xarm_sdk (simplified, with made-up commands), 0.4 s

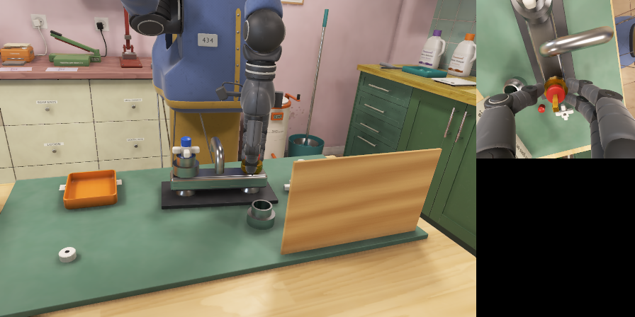R 709 -48 99, 0 0 -100, -94 34 0, 36, tips 0 -31 176, 15 27 178, -15 28 178. Base. Camera 1365 -271 410, -88 26 -41, 25 97 6
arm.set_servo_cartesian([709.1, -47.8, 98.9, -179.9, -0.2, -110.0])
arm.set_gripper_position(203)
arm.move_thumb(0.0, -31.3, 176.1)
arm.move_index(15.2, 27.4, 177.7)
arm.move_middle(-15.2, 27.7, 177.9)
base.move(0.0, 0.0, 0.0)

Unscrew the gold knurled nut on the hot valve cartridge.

arm.set_servo_cartesian([709.0, -46.7, 98.6, -179.9, -0.1, -62.1])
arm.set_gripper_position(120)
arm.move_thumb(0.0, -12.2, 169.6)
arm.move_index(15.2, 13.0, 173.6)
arm.move_middle(-15.2, 12.6, 173.0)
